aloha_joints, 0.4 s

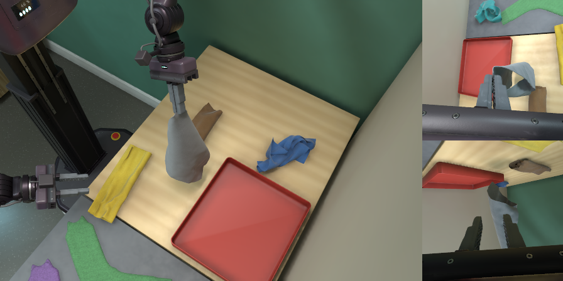R joints -42 21 17 102 -50 20 -2, 327 -221 983, 68 67 -31, -70 71 0, 32. L joints 119 33 -125 118 -34 -8 -103, 501 11 1210, 41 -42 -81, -89 -1 -45, 2. Torso joints 947. Base. Camera 817 -381 1957, -24 42 -88, 85 53 2
[2.085, 0.574, -2.182, 2.065, -0.596, -0.148, -1.803, 0.02, -0.736, 0.371, 0.295, 1.773, -0.878, 0.344, -0.032, 0.29, 0.947, 0.000, 0.000, 0.000]

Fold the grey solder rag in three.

[2.085, 0.574, -2.182, 2.065, -0.596, -0.148, -1.803, 0.00, -0.736, 0.371, 0.295, 1.772, -0.878, 0.344, -0.032, 0.29, 0.947, 0.000, 0.000, 0.000]
